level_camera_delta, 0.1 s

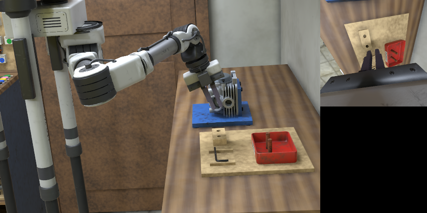R 126 523 1510, 34 94 -2, 94 -34 2, 11. Base. Camera 657, -3 32 95, 100 8 0

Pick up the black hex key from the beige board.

R484524446501503493500
